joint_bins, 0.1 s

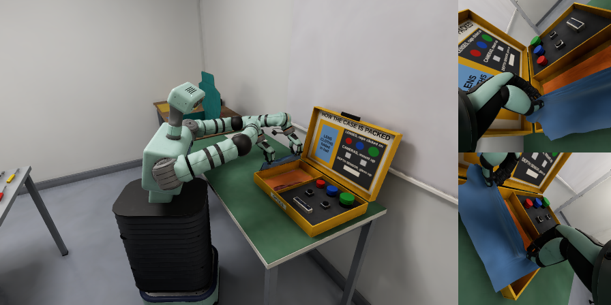R joints 121 9 -86 67 -150 130 -103, 537 100 926, 0 0 -100, 71 -70 0, 0, tips 13 37 102, 18 48 105, 4 47 104. L joints 86 51 -49 68 108 -79 9, 691 171 928, 1 0 -100, -70 71 -1, 1, tips 14 -34 103, 18 -47 105, 4 -48 104. Torso joints 152. Base. Camera 360 -992 1556, -2 89 -46, 100 0 -4

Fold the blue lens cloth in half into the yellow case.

127 129 128 129 128 128 128 0 128 128 128 128 128 128 128 128 128 128 127 128 127 127 128 128 0 128 128 128 128 128 128 128 128 128 128 128 128 128
